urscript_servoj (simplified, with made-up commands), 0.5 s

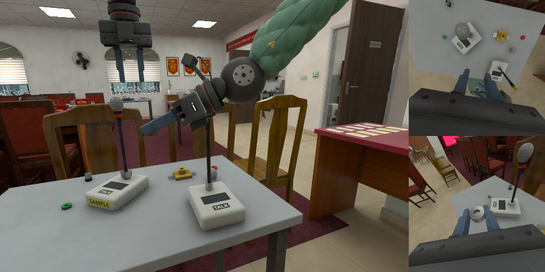R joints 138 8 -133 122 -37 -21 -13, 621 245 237, 28 86 -42, 95 -31 0, 31. L joints 128 49 -112 102 115 -93 49, 740 277 344, 0 0 -100, 0 -100 0, 34. Torso joints 498. Camera 205 247 316, 93 -27 -25, -28 -96 -3
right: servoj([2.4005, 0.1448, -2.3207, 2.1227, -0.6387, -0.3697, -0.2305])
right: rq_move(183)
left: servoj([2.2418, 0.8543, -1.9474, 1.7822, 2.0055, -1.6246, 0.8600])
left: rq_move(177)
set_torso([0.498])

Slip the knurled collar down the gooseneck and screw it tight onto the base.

right: servoj([2.5548, 0.3046, -2.4011, 2.1834, -0.5939, -0.2885, -0.1958])
right: rq_move(211)
left: servoj([2.2408, 0.8547, -1.9480, 1.7814, 2.0049, -1.6242, 0.8586])
